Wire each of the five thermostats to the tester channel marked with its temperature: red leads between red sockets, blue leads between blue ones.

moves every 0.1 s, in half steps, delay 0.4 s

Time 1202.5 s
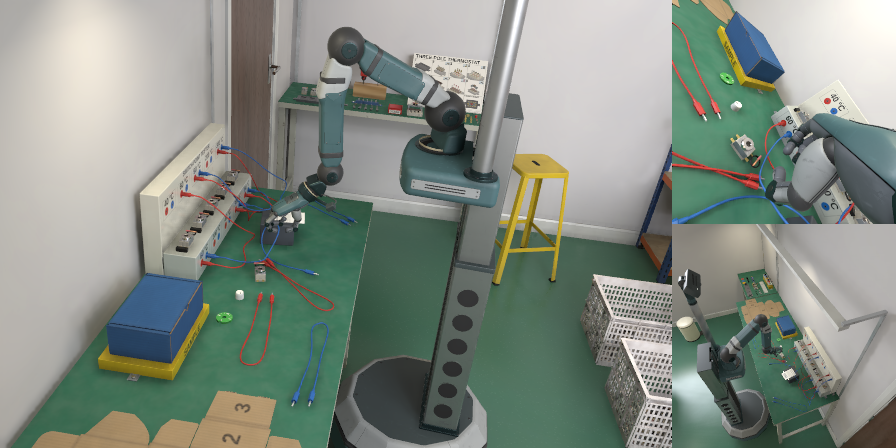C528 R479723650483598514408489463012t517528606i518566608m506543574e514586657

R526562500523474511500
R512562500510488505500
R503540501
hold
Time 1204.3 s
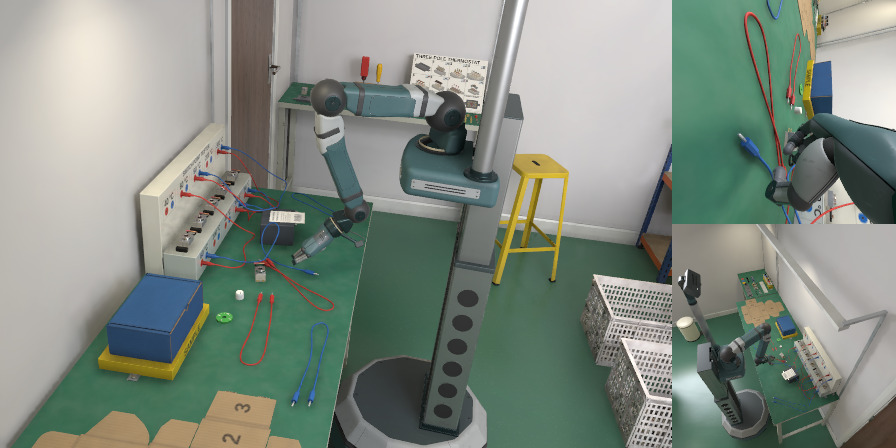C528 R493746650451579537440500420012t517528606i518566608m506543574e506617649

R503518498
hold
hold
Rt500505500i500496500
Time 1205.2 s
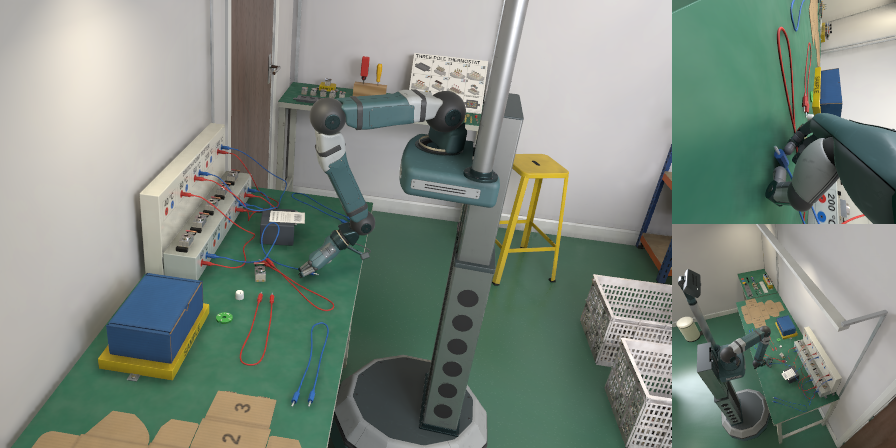C528 R498754648450579535442500418011t517528606i518565607m506543574e506629645

Rt500502500i500496500
Ri500496500
Ri500498501
Rt501500499i500499499
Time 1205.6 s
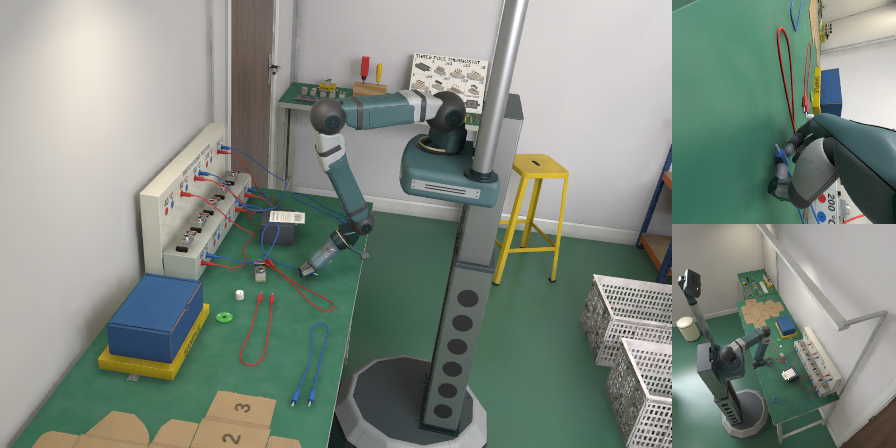C528 R498754648450579535442500418004t517533606i518561607m506543574e506629645

Rt501502498i501497498m500500497
Rt501504498i501495498
R501502502499502498500m500500497
R501500502490512487500t500504499m500500497
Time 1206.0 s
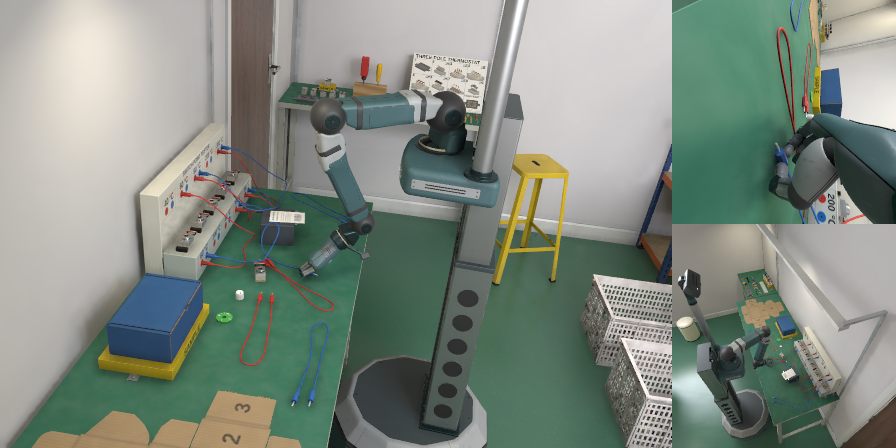C528 R498754648450579535442500418002t517534606i518559608m506543574e506629645

R499500503481524477500m500500497
R498500504473538467500t500505498i501495498m500500497
R498500504467546466500m500500497
R499502503462552469500t500504499m500500497
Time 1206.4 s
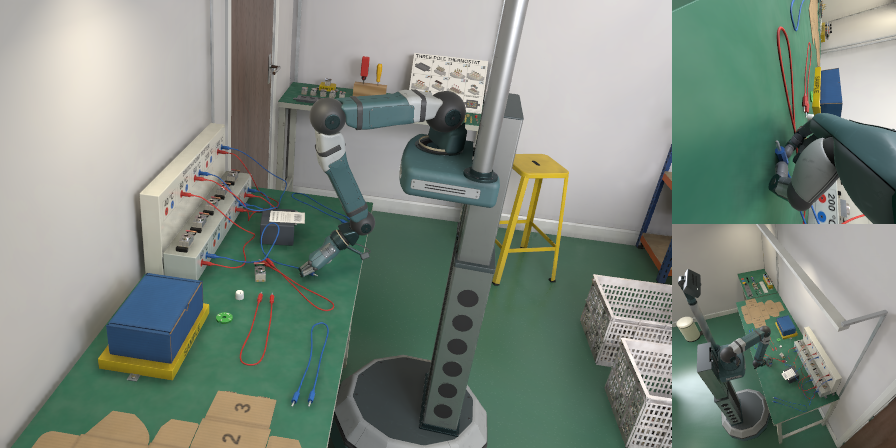C528 R498754648450579535442499419001t518535605i519559607m506543571e506629646

R499502503463556474500t500501500i500497499m500500497
R500502504461558479500m500501498
R500502504462558484500i500498500
R502500503460558489500m500501501
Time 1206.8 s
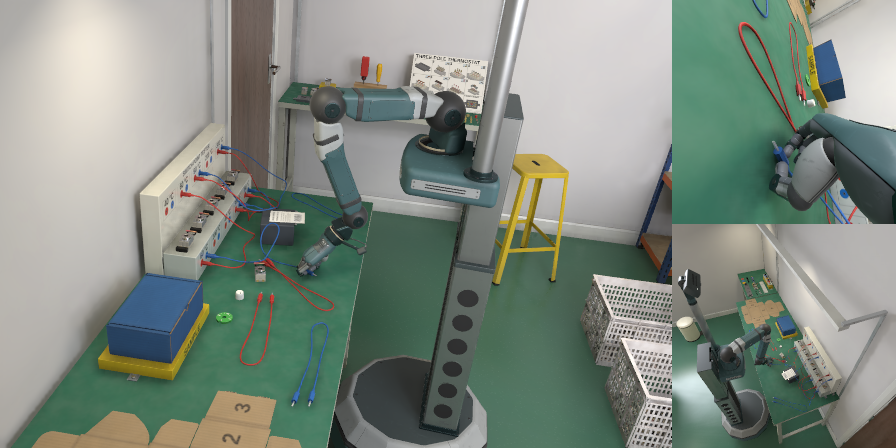C528 R499755648475592529424500435001t517535605i519558607m506543568e505621648

R499500503458560493500
R501502502458558497500
R501502502456556501500
R502502503455556507500t501503499i501497498
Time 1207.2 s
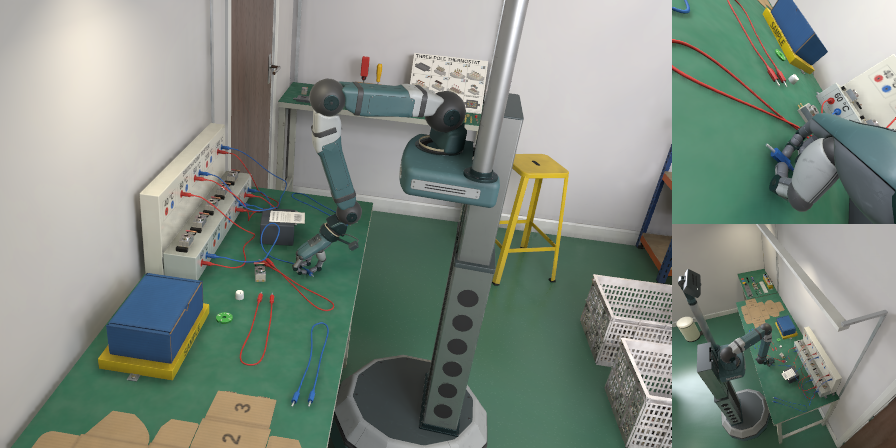C528 R500756648497600507405500470002t517534606i518558607m506544565e505618651

R502502503452554511500t501502499
R502502503451550516500t501503499
R503502501452544521500m500500499
R503502501457536522500t501504499i500496499m500500498
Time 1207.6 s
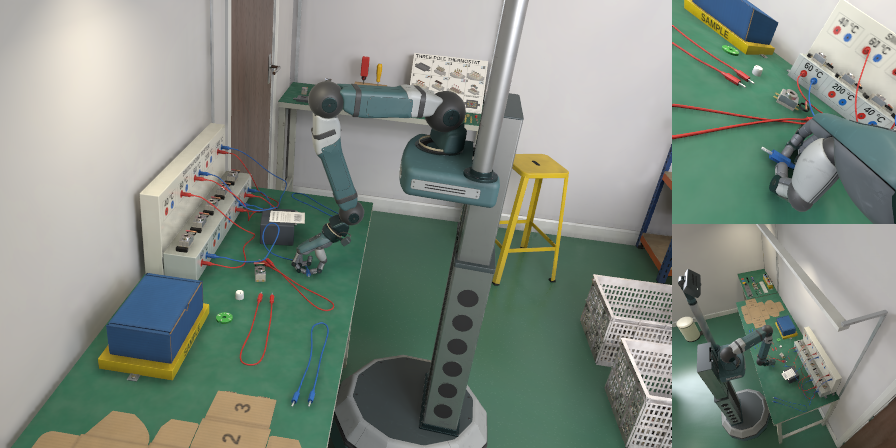C528 R500756647497598478401500511002t517534606i518558608m506545566e504621654

R501502502463526520500t501504498i500496498m500500497
R501500502478516514500t501505498i501495498
R501496502
R501486502i501496498
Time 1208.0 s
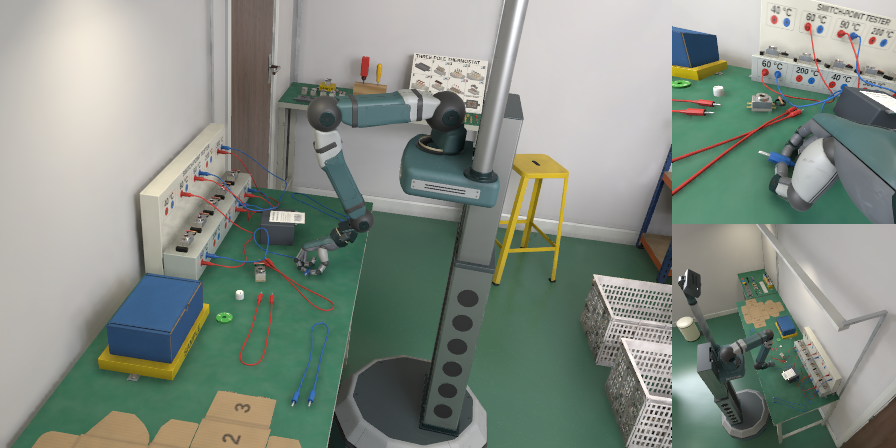C528 R499755646475584452411500545002t517535606i519558607m506545566e504632655

R500476500t501503499i500497499
R500468500t501502499i500498499m500500501
R500466500m500500502
R500476500t500502499m500500503
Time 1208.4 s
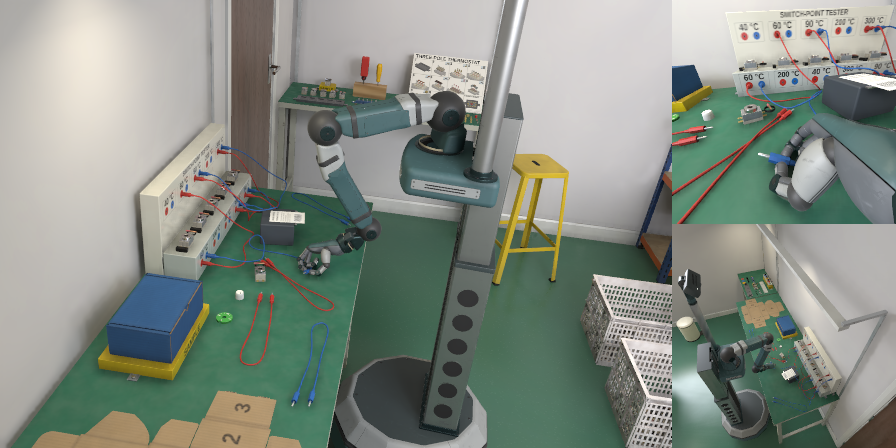C528 R499755646461572442417500556001t517535606i519557607m506545563e505640656

hold
hold
hold
hold
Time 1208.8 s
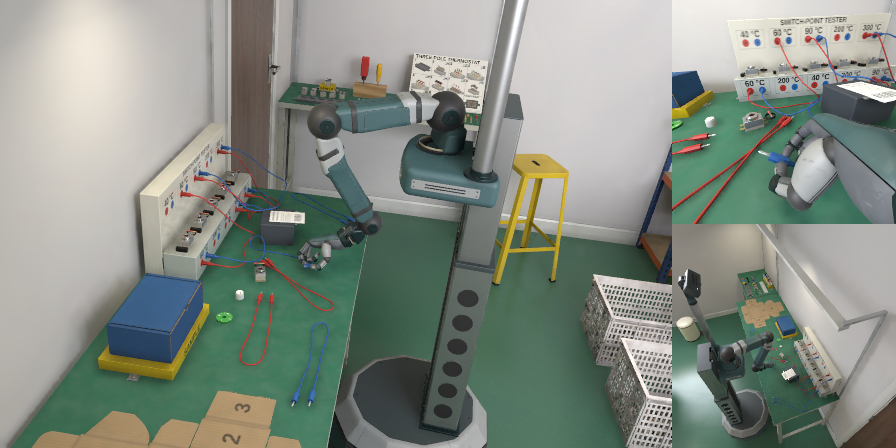C528 R499749646461572442417500556002t518534606i519558608m506544564e504635656

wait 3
R500482500t501506498i501495497m500499501
R498462501499502498500t501510495i501491495
R487446510497506495500t502513493i502488493m500500499
R472438520493514488500m500501498
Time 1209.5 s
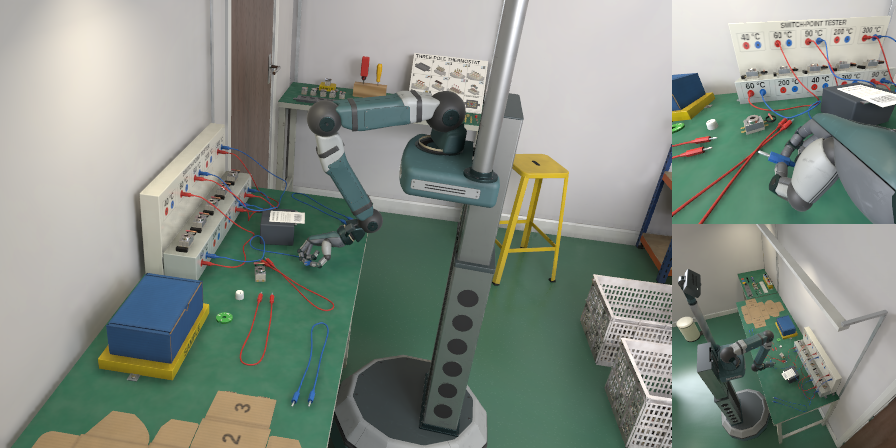C528 R499748646461572442417500556002t518534606i519558607m506545566e504634656

R455426530487522482500m500500497
R443416537484528477500t502513494i503488493m500501498
R433408544480534472500t501512495i502489494m500501498
R422402548478538469500t502513494i503488493
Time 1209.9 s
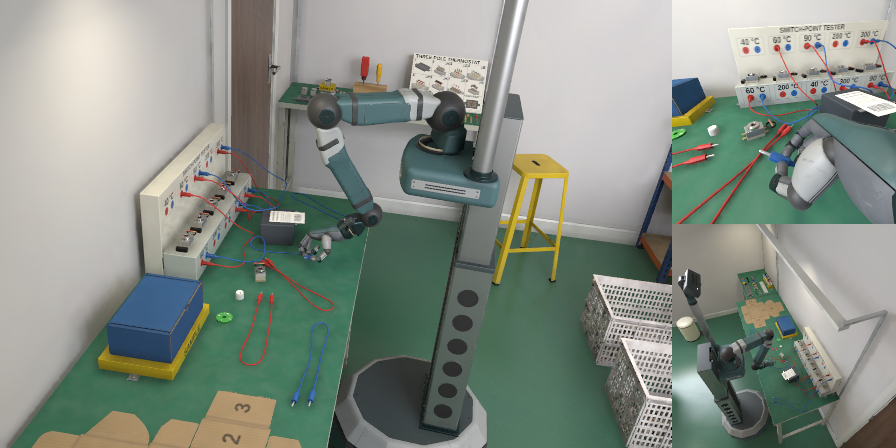C528 R498741646461572442418502558000t518536605i519557607m506544567e504627656

R413404549476540465500t502516491i503485491
R403410548477542463500t503519489i504483489
R396420545477544463500t503521487i504481487
R388428543479544462500t504523485i505479485
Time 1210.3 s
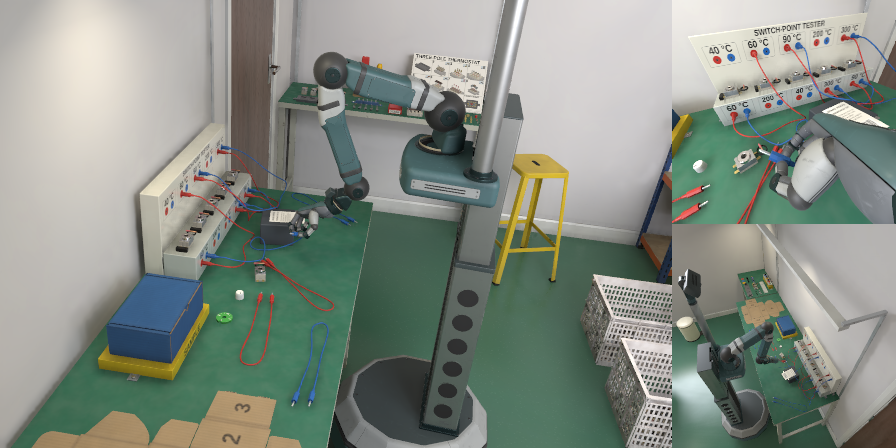C528 R487725653461571442432521571000t518536606i519557607m506545564e508598664

R384440544481542462500t504525482i506477482
R380454541482540464500
R377484541486540466500t504524483
R376512539488536470500
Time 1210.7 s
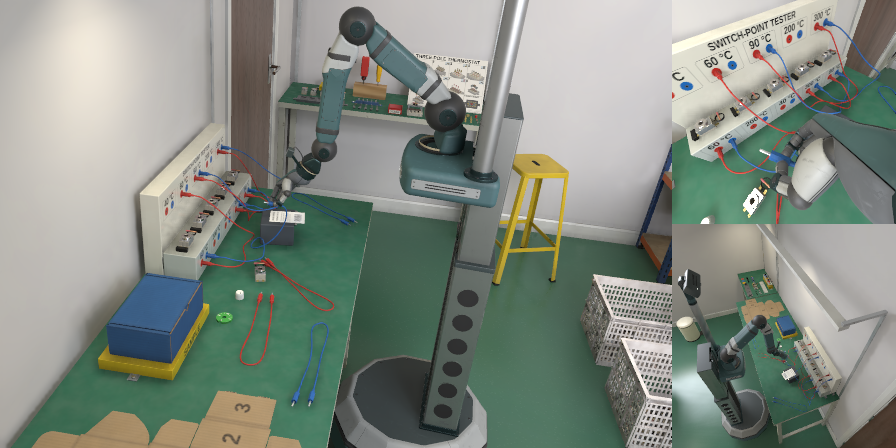C528 R468706662461571441463547580000t518537605i519557607m506545563e522572670

R387530535491530475500
R402534528494522483500
R423532520496514490500
R437530513498508497500
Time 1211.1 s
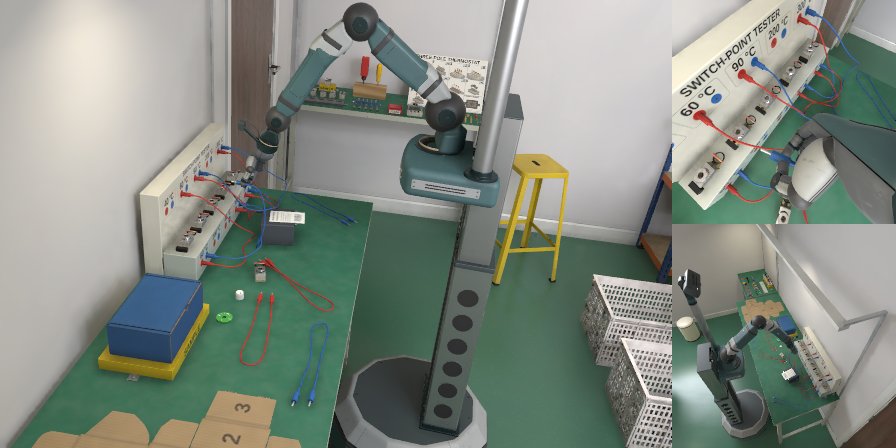C528 R443697670461573443501562579000t518537605i519557607m506545563e521573673

R449524508
R461520505
R479512504
R494504501500500500500t503523485i505478484
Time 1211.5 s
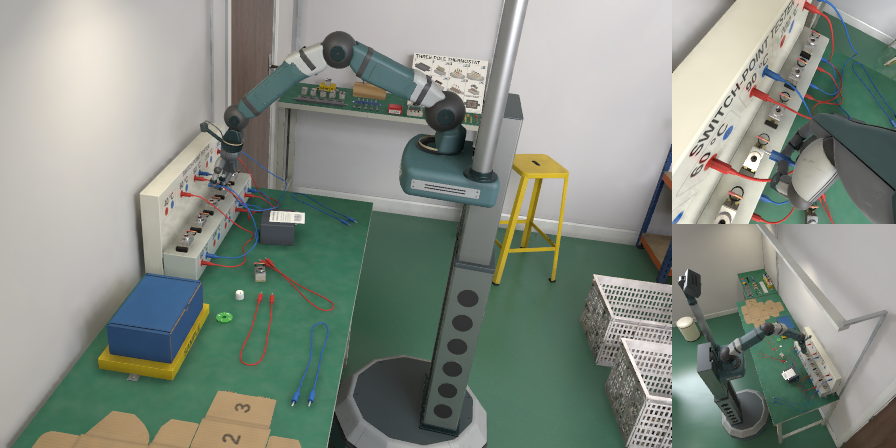C528 R423704676463576446523564574000t518537605i519557607m506545563e510593675

Rt503519488i504481487m500500498
Rt502516491i503484490
Rt502512494i502487493m500501498
R497500499t502510494i502488493
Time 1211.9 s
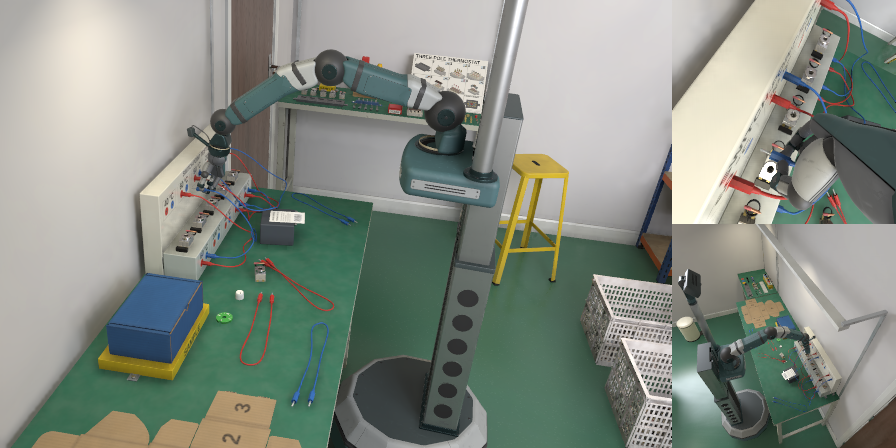C528 R415708677463576447525564573000t518537605i519557607m506545563e506604676

R490500499499504503500t502511494m500500501
R481500500499506503500
R479500501499504503500
R480500503
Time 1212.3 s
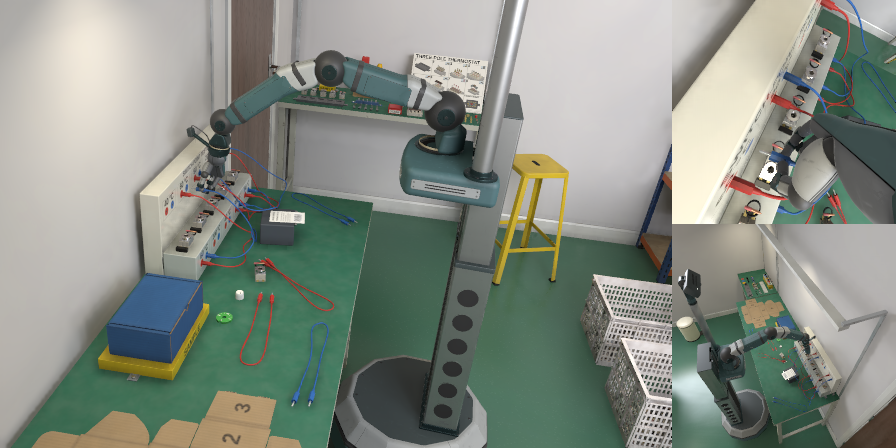C528 R415708677463576447525564573000t517537606i520557607m506546561e506604676

R480500503
R480500503t503513493i502487492
Rt503516491i503485490
Rt503518489i503483488
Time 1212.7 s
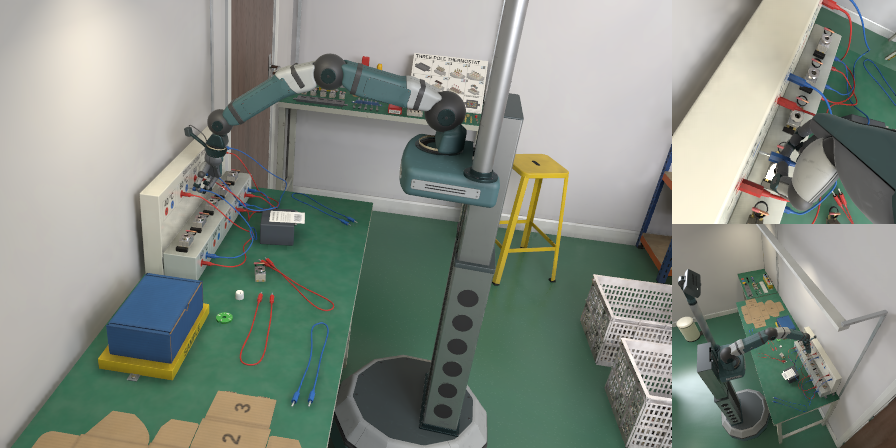C528 R412708677460575447526564572000t517536606i519557607m506546562e505607676

Rt504521487i504481486
Rt504523485i505479485
Rt504519489i504483489
Rt501506497i501493497
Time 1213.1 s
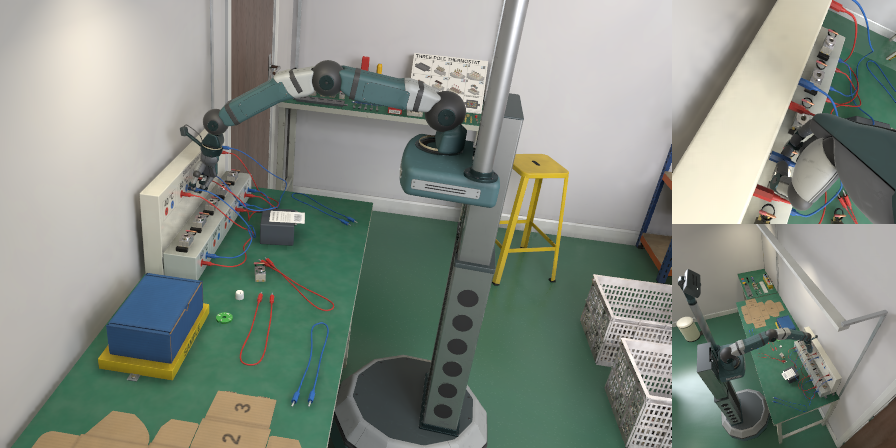C528 R409708678460575447526564572000t517536606i519557607m506546562e504612676

Rt500498500i500501500
Rt500496501i500503500
Rt500495501i500504500
hold
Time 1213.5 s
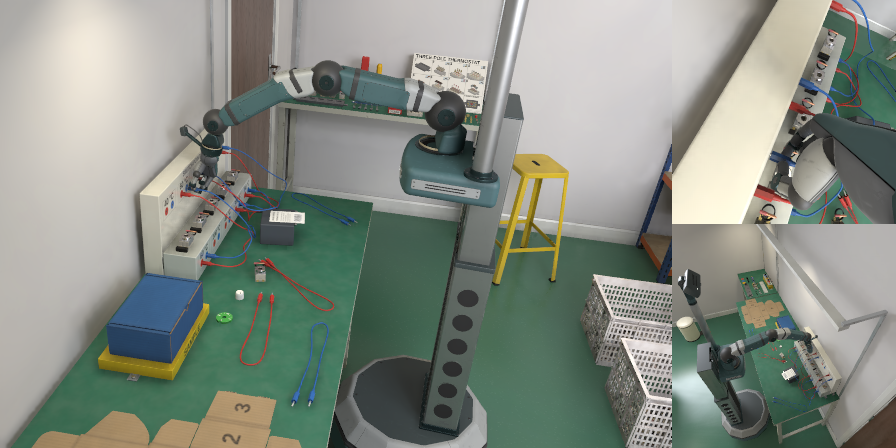C528 R409708678460575447526564572000t517537605i519557607m506546562e504611676

Rt501499499
Rt501500499i500502500m500499503
Rt501500500m500499506
R507502500502494503500i499502500
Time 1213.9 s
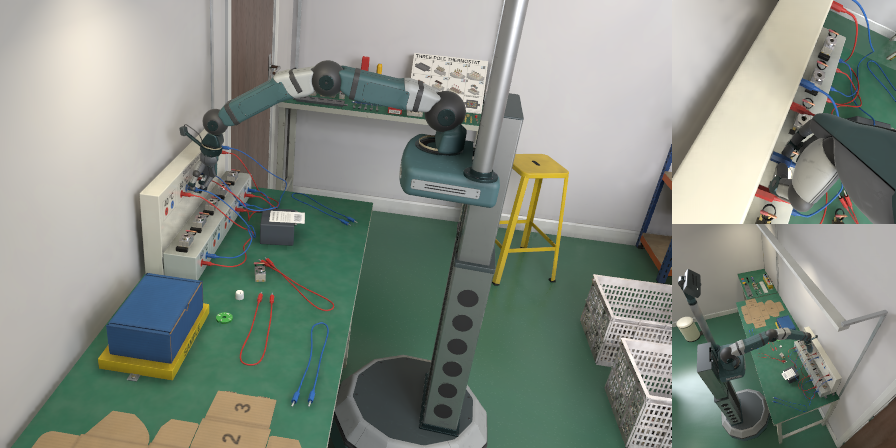C528 R408708678460575447526564572005t516533606i518560607m506546562e504612676

R518502498504486510500m500500506
R522500498505482511500m500500506
R522500498505484511500
R513502499504490507500m500499504
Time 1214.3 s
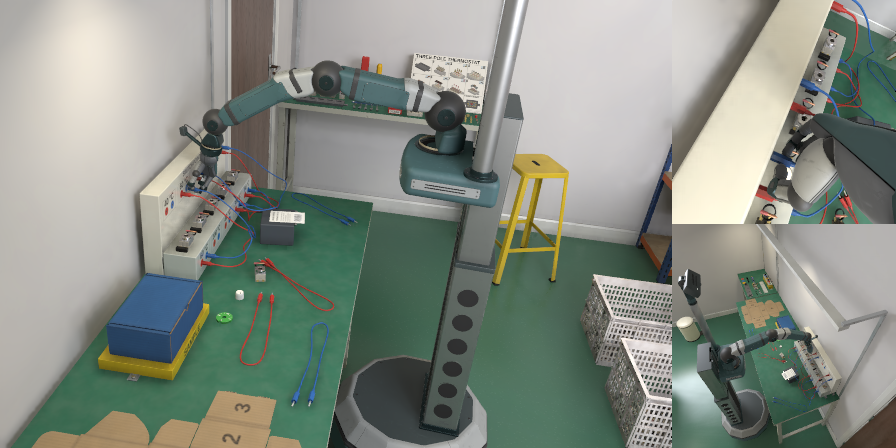C528 R408708678460575447525564572007t517531606i518562607m506545563e504612676

R506502501501496502500m500500502
R500500500m500500501
Rm500500501
hold
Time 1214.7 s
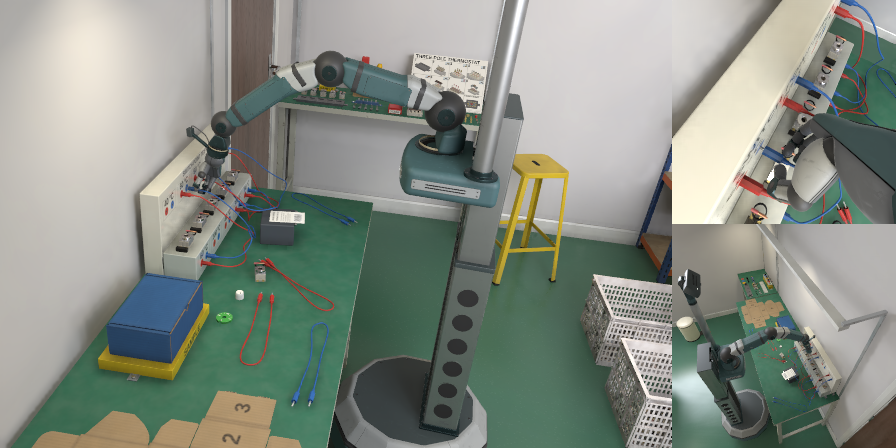C528 R412708677460574445513563576008t517531606i518564607m506544572e506604676

hold
Rt500505500i500495500
hold
Ri501495500
Ri501495500
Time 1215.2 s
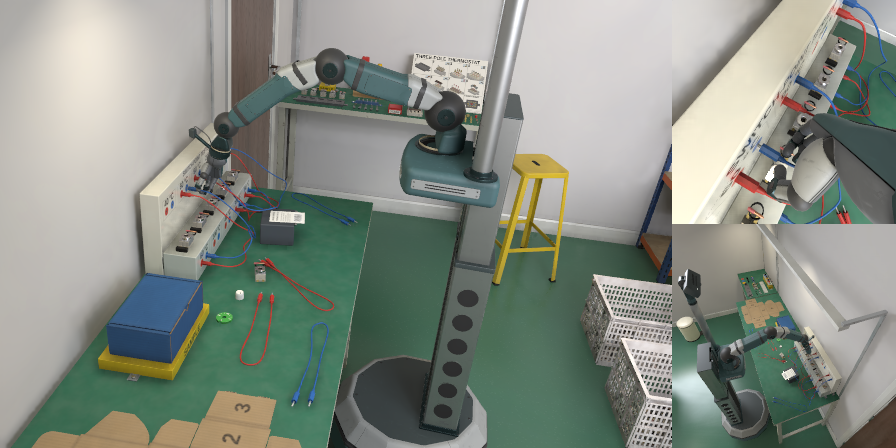C528 R413709677461574445511563577008t518531606i518564607m506544574e506603676

Ri501495500
Rt500496500i500495500
Ri500495500
Rt500502498i500497498m500500499
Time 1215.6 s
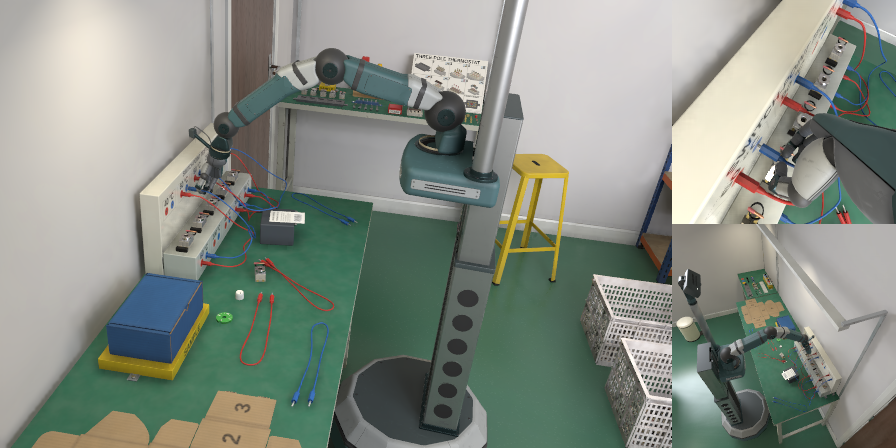C528 R413709677461574445511563577001t518535607i518559608m506543574e506603676

Rt501510495i502492494m500500497
Rt502517491i503488490
Rt502515493i503488493m500500497
Ri502488493m500500497
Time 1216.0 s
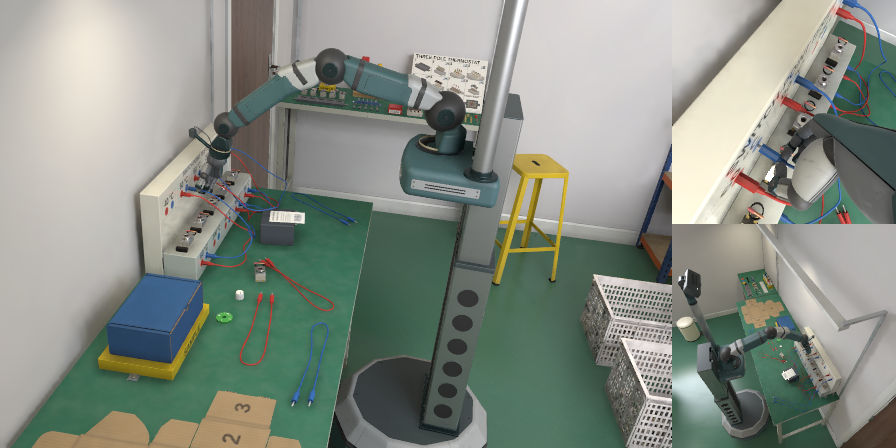C528 R413709677461574445511563577001t518533606i519554608m506544574e506603676

Rt502513493m500500497
Rt502514492i503487492m500500497
Rt502515492m500500497
Ri503486491m500500497
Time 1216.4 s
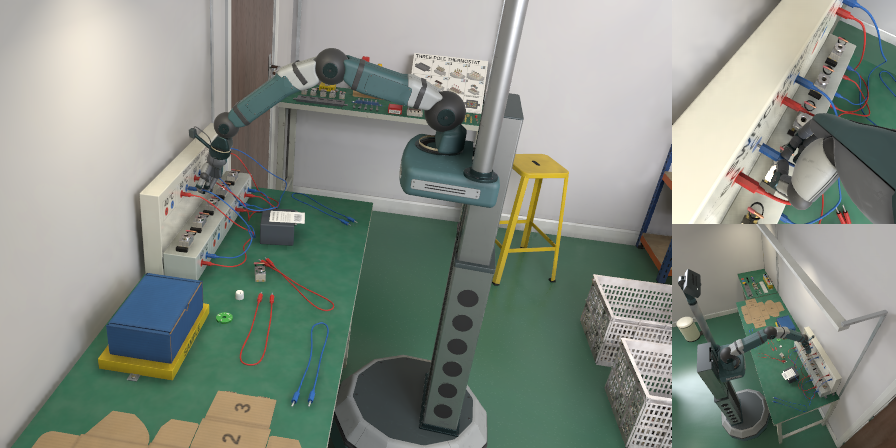C528 R413709677461574445511563577000t518538605i519553606m506544571e506603676

Rt502516491m500500497
R494500501i503485490m500500497
R485500502
R473498502
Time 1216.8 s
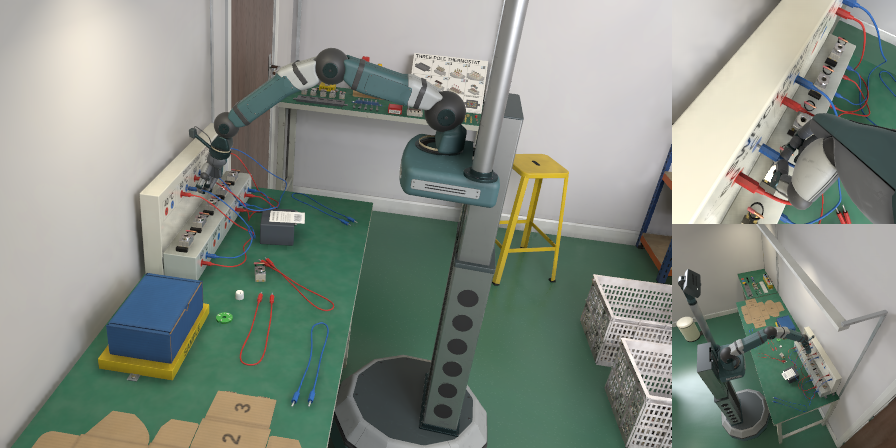C528 R413709677461574445511563577000t518538605i519553607m507544567e506603676

R466496502m500501498
R469496503
hold
hold
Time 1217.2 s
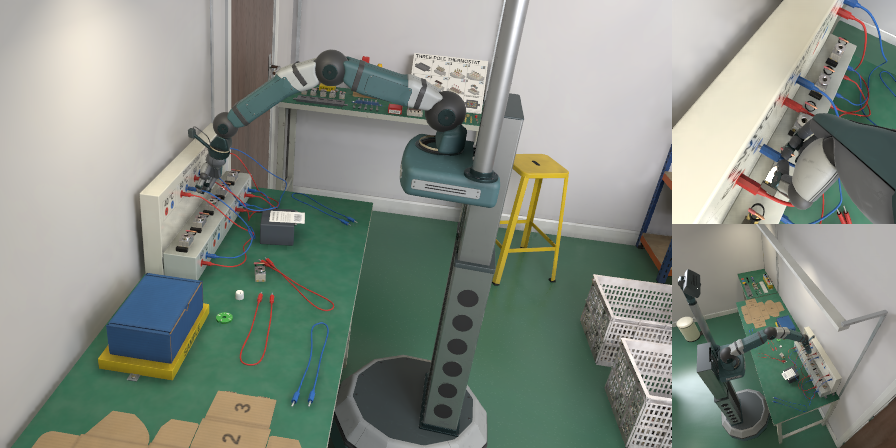C528 R412709678461574445512563577000t517539605i519553607m507544564e506604676

hold
R477498500
R481498500
R487498501
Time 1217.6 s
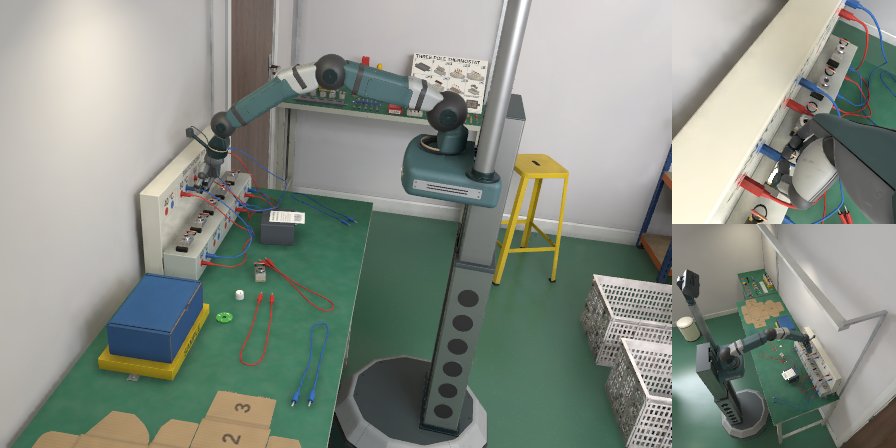C528 R411709678461574445512563577000t517539605i519553607m507545562e505607676

R493500500
R496500500
hold
hold
hold
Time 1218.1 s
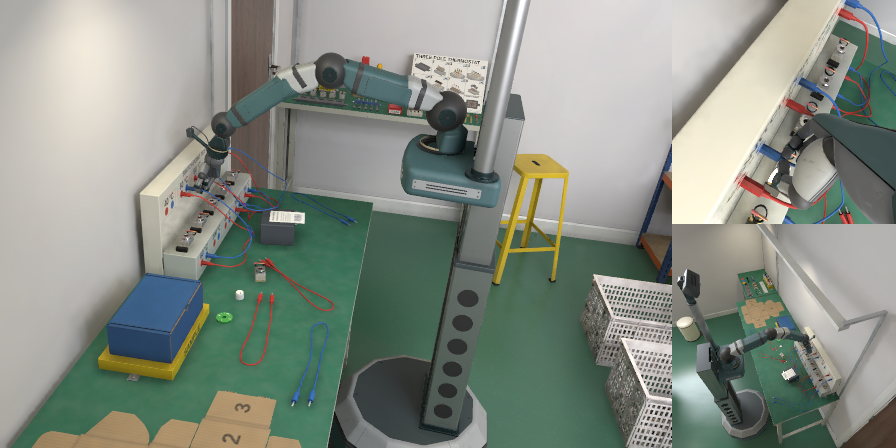C528 R411709678461574445512563577000t517539605i519553607m507545562e506606676

Rt503510495i502491494m500500503
Rt501499500i499504499m500499506
Rt501490502i499513500m500499510
Rt500488503i498514501
Rt500488503i498513501
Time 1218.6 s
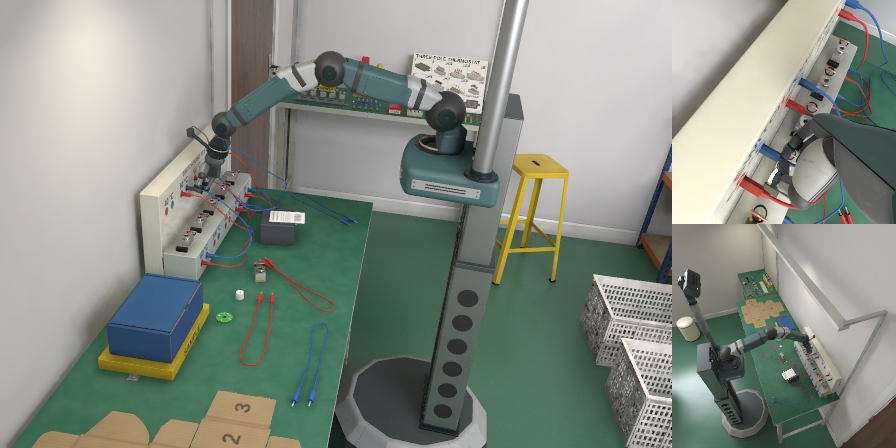C528 R411709678461574445512563577000t517539605i519553607m507545562e506605676

Rt500495500i499505501m500500503
Rt500499499i500501500
Rt500501499i500498500
R504500500
